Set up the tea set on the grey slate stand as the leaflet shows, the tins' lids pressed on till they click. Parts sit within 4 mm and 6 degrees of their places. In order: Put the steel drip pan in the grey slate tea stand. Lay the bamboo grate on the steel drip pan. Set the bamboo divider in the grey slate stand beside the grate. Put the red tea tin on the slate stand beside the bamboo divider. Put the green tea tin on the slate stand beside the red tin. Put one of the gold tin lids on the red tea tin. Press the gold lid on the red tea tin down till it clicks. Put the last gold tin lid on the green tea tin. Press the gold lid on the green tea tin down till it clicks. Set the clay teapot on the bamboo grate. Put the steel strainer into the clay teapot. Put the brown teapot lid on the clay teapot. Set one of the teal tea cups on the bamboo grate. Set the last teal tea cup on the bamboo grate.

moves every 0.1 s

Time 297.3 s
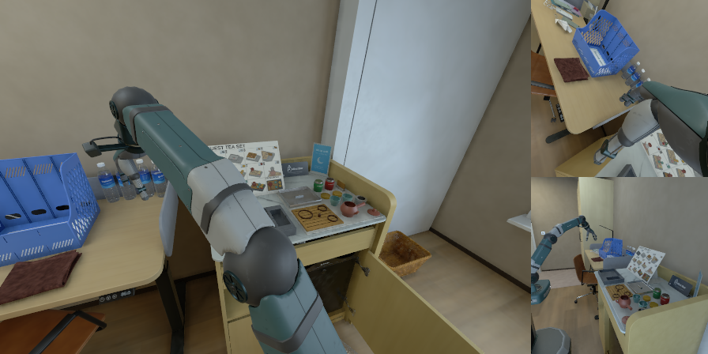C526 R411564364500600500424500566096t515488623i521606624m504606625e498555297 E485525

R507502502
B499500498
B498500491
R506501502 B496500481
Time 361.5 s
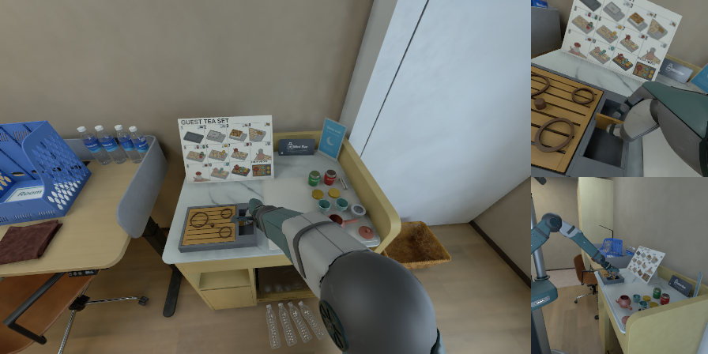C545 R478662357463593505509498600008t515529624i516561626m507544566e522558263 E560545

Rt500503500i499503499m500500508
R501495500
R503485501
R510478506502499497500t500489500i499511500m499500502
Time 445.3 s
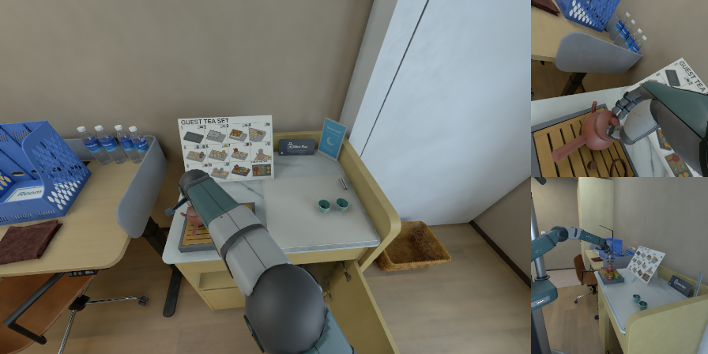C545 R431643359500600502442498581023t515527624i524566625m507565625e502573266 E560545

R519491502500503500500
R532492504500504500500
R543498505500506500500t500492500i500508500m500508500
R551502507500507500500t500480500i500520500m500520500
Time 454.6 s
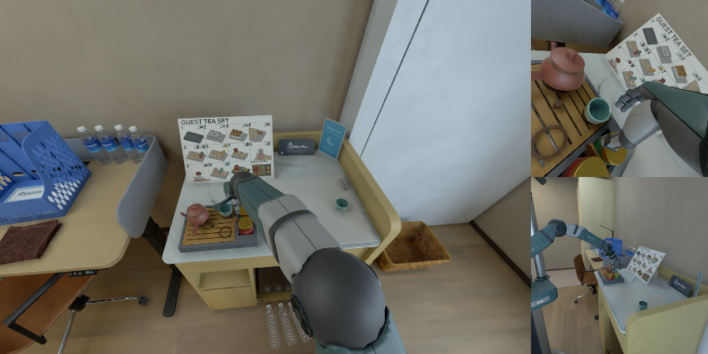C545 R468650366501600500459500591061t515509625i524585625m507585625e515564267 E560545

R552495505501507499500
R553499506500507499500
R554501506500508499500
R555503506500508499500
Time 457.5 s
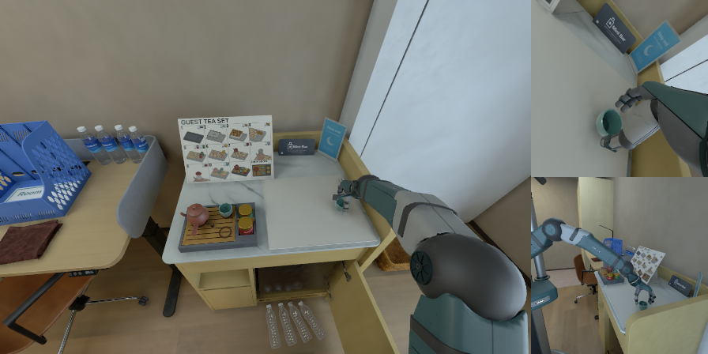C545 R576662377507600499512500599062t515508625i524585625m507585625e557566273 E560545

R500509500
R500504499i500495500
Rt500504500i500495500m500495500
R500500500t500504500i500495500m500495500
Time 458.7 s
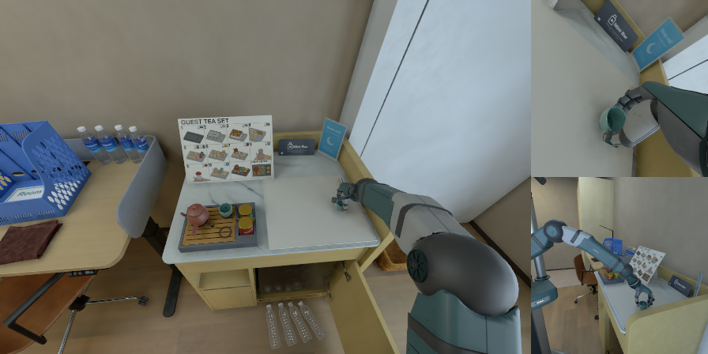C545 R576664377507600499512500599045t516516624i524576625m506576625e557567273 E560545

R480494494501497500500t500513498m500493499
R468491490500495500500
R458489488500494500500
R450488487499492500500
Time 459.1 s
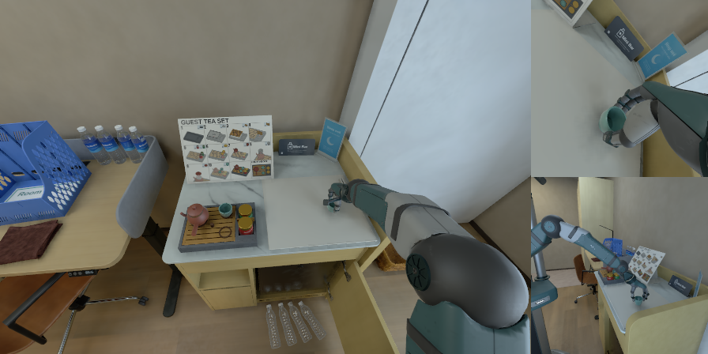C545 R564661373507600500505499600044t515516624i524576625m507575625e552562270 E560545

R447487486499491500500
R446486485500491500500
R445486484500491500500
R445487484500491500500
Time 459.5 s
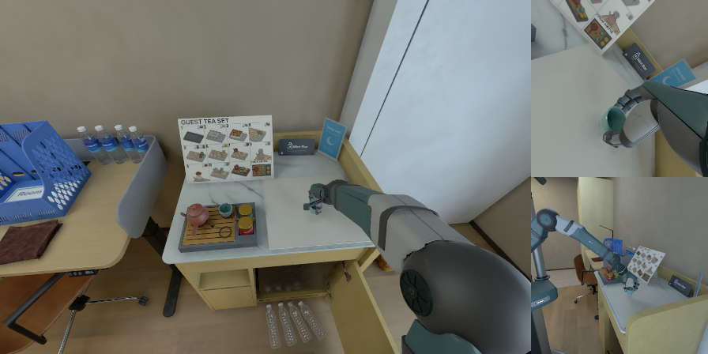C545 R542656367507600501492499600044t515516624i524576625m507575625e544556264 E560545

R445487485499490500500
R444487485499490500500
R444486485500490500500
R444486485500490501500
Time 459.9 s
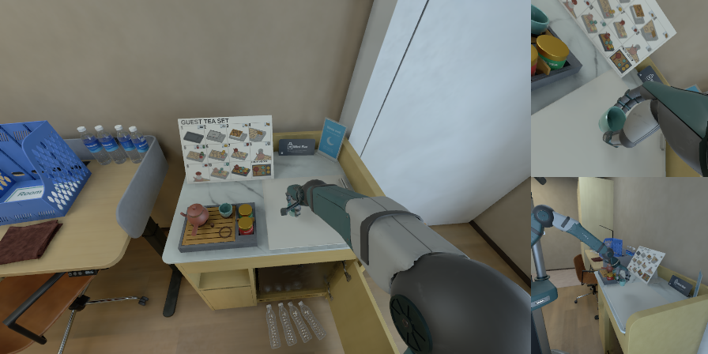C545 R520650361507600502478500598044t515516624i524576625m507575625e536551259 E560545

R445487485500490500500
R445487484500490500500
R445487484500490500500
R444487484500490500500
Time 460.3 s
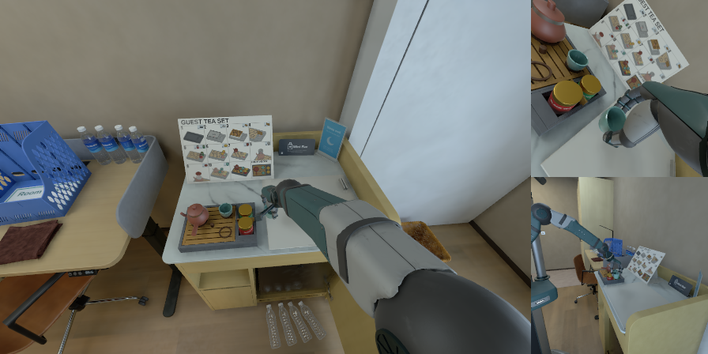C545 R498645355507600503464500593044t515516624i524576625m507575625e529549254 E560545

R444488484500490500500
R444491484499490500500
R444494484500490500500
R446501484500490501500
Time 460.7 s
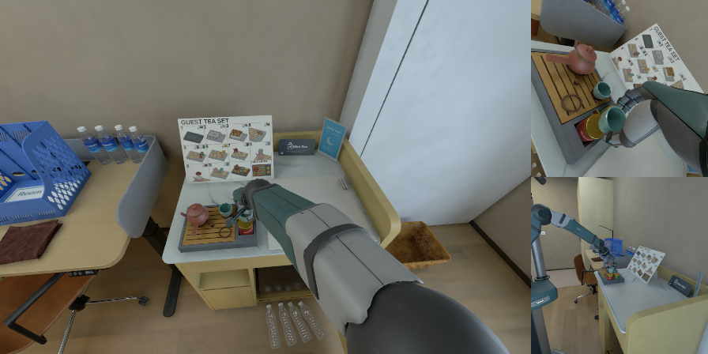C545 R476641349506600503450500587044t515516624i524576625m507575625e522550252 E560545

R451509485500492501500
R463518489500494500500t502514498i498493499
R475524493500496500500
R487524496500498500500
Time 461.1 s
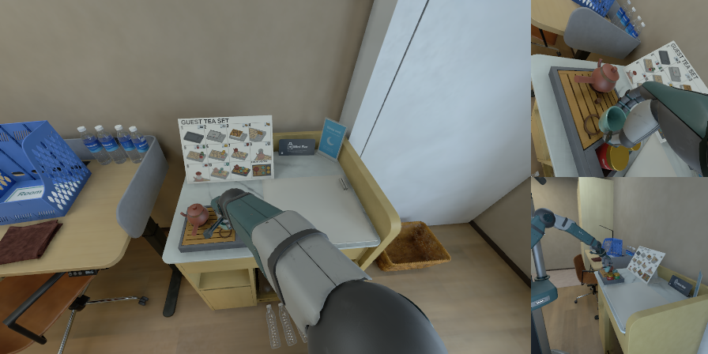C545 R460648345506600504442500582045t516516624i523576625m507575625e516553254 E560545

R494519497
R499511498
R500504499
hold
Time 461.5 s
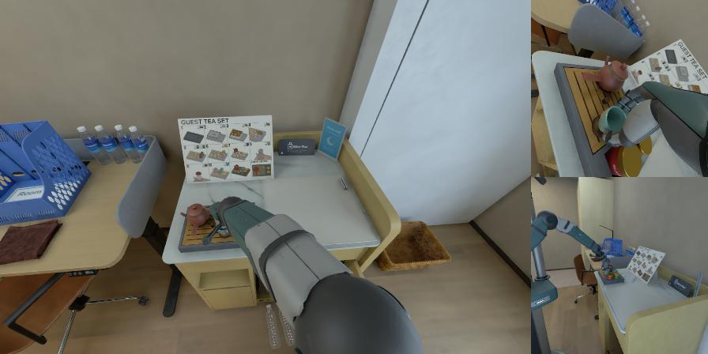C545 R459653345505600504442500581045t516516624i523576625m506575625e514555256 E560545

R500500500500500500500
Rt500514498m500493498
R501502500501499500500
R501504499
R501505499501499500500
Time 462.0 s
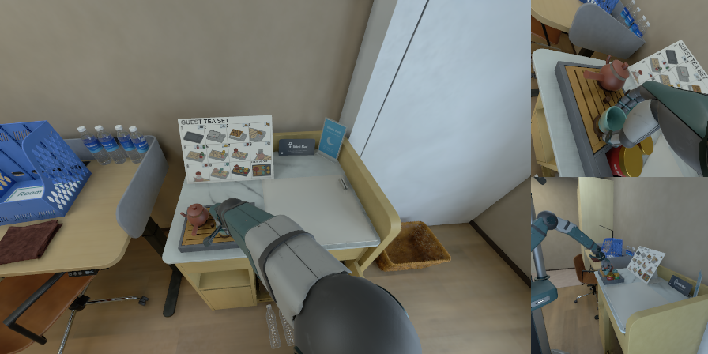C545 R459654344506600505441499581044t516516624i523576625m506575625e514555256 E560545

R500505500501499500500
R500506500
R500506500t499512498i500494499m500494498
Rt500505500i500497500m500498500
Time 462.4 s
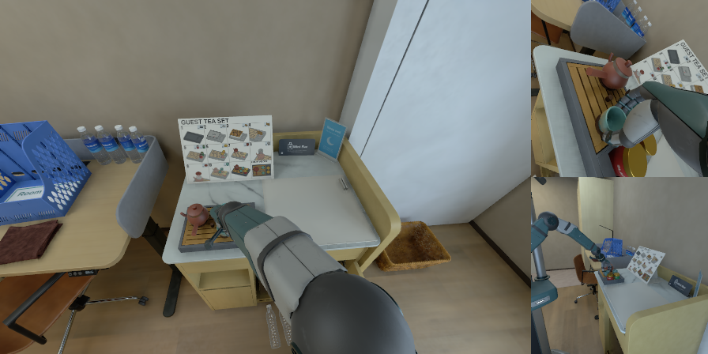C545 R459657345506600506441499580045t516516624i523576625m506575625e514556257 E560545

Rt500499500i500501500m500501500
Rt501497500i500503500m500503500
Rt500496500i500505500m500505500
Rt500495500i500506500m500507500
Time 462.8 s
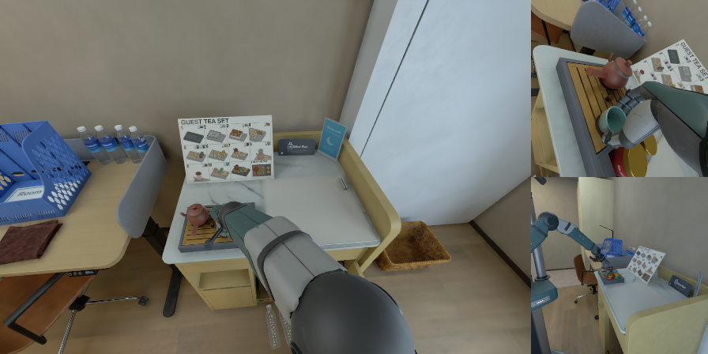C545 R459657345506600506441499580052t516513625i524579625m507579625e513556257 E560545

Rt500497500m500505500
R501498500t500499500i500502500
R502491499
R504481499
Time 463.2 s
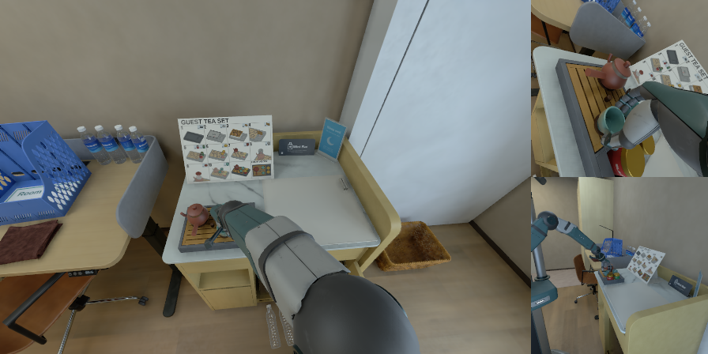C545 R459655344506600506441499580057t516511625i524583625m507583625e514556256 E560545

R512472496500502500500t499500500
R523468493499504500500
R535469490499506500500
R543472487499507501500
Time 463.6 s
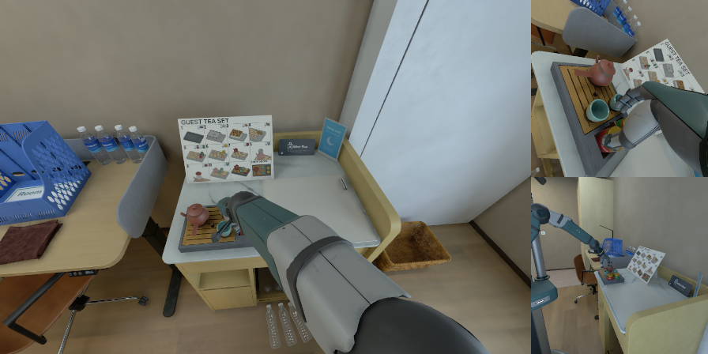C545 R470642341505600505446499584058t515510625i524583625m507583625e520548249 E560545

R548475486499509501500
R550477486499509501500
R549479487499509500500
R546481488498509500500
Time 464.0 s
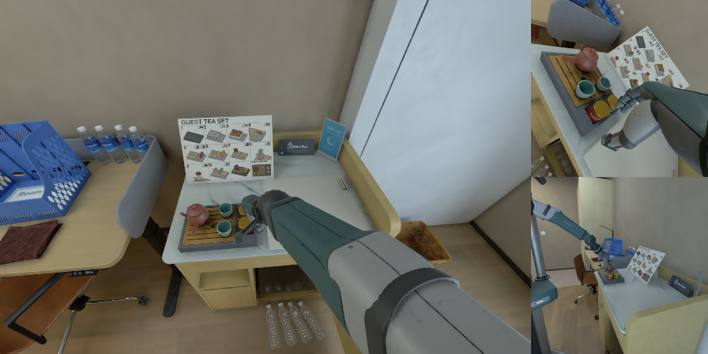C545 R489633335504600503457499590058t515510625i524583625m507583625e530540238 E560545

R541483489498508500500
R535485491499507500500
R528488493499506500500
R521491495500505500500
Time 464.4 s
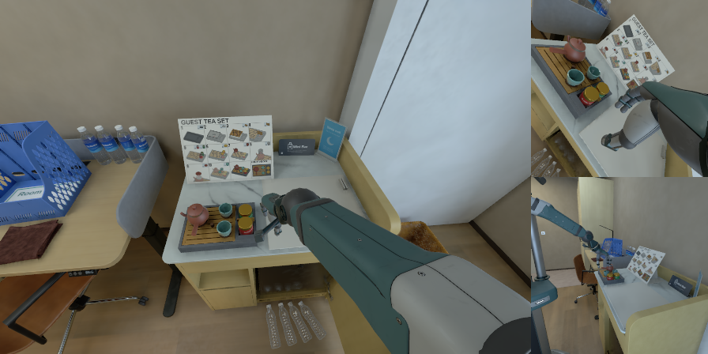C545 R502627331504600501466500594058t515510625i524583625m507583625e536537229 E560545

R513495498
hold
hold
hold
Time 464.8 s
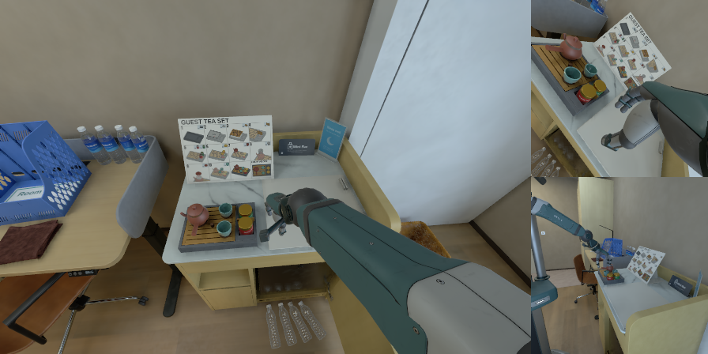C545 R504626331504600502467500594058t515510625i524583625m507583625e537536227 E560545

hold
hold
hold
hold
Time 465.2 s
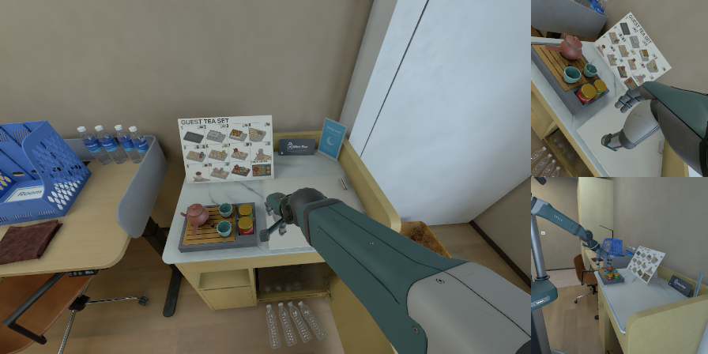C545 R504626331504600502467500594058t515510625i524583625m507583625e537536227 E560545

hold
hold
hold
hold
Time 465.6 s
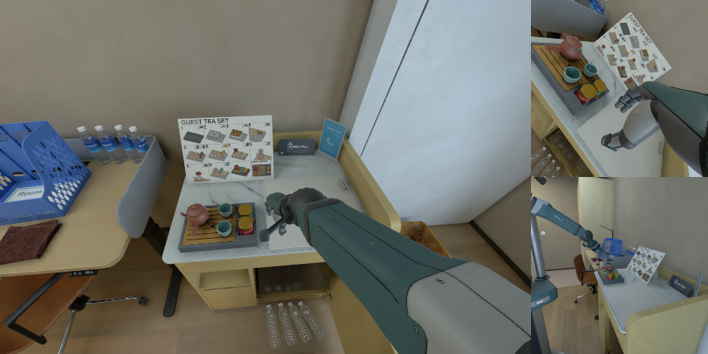C545 R504626331504600502467500594058t515510625i524583625m507583625e537536227 E560545

done
